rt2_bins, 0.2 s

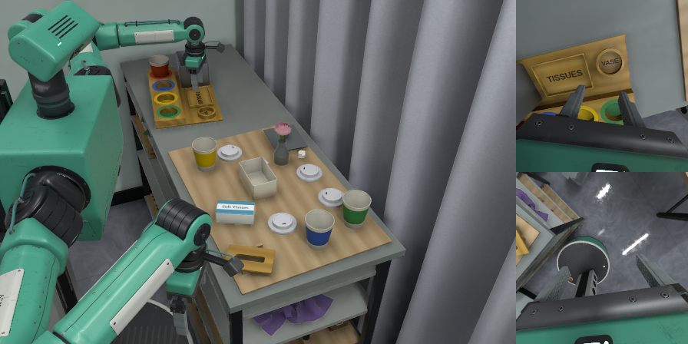R 355 -372 259, -1 0 -100, -23 -97 0, 110. L 307 705 130, 0 1 -100, -20 -98 -1, 56. Base. Camera 450 -998 1080, 4 78 -63, 100 -4 1

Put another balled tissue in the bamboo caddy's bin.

0 128 128 128 128 128 128 0 149 96 125 127 127 147 125 128 128 128
